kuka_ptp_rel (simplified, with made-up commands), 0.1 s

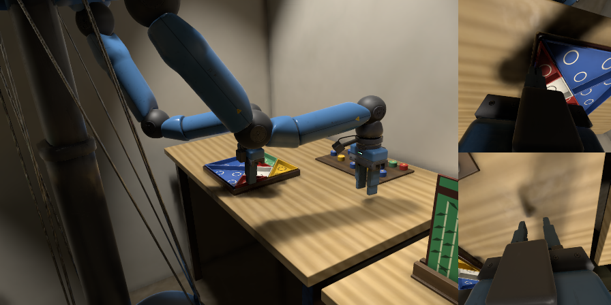R joints 25 26 72 0 -98 -7, 544 -433 55, 0 0 -100, -31 -95 0, 35. L joints -51 18 82 -5 -104 -141, 380 -118 40, 2 11 -99, 17 98 11, 2. Torso joints 716. Base. Camera -239 -899 485, 54 78 -33, 80 -59 -9

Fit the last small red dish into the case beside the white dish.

L: PTP_REL {A1 0.01, A2 0.08, A3 -0.30, A4 0.03, A5 0.19, A6 0.01}
L: GRIP(12.2)
